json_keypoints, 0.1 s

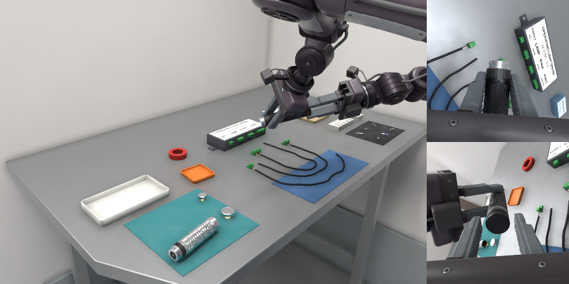R 524 27 172, 54 80 -24, 37 -49 -79, 40. L 581 115 150, 54 -1 -84, 78 -38 51, 29. Camera 2 756 472, 72 -56 -41, -62 -79 0
{"right": {"points": [458.9, -69.5, 201.6, 512.6, 41.9, 196.2, 535.2, 12.3, 148.6]}, "left": {"points": [515.8, 116.1, 250.9, 600.4, 105.8, 162.8, 562.1, 124.5, 137.7]}}

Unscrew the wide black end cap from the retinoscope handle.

{"right": {"points": [458.2, -69.5, 201.3, 523.6, 35.6, 201.5, 523.9, 18.1, 143.6]}, "left": {"points": [515.7, 116.1, 251.3, 596.4, 107.6, 160.8, 565.8, 122.5, 140.7]}}
